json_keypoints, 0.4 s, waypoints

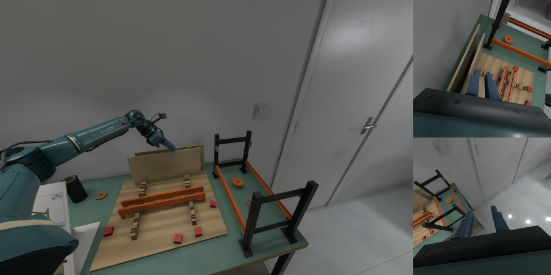R 406 -326 449, 75 14 -65, 21 -98 2, 40. L 570 408 232, 46 -44 -77, -69 -72 0, 13. Base. Head 23 27. Camera 113 36 572, 82 35 -45, 39 -92 0
{"right": {"points": [315.9, -343.8, 526.8, 399.5, -297.2, 448.4, 411.9, -355.7, 449.8]}, "left": {"points": [515.5, 460.5, 324.6, 558.9, 396.0, 231.7, 581.8, 419.9, 231.7]}, "base": [0.0, 0.0, 0.000], "head": [0.402, 0.470]}

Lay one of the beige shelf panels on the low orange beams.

{"right": {"points": [316.0, -343.8, 527.7, 399.5, -297.4, 449.2, 411.9, -355.8, 450.6]}, "left": {"points": [539.2, 496.6, 310.9, 573.9, 426.7, 218.3, 599.6, 447.4, 218.2]}, "base": [0.0, 0.2, -0.001]}
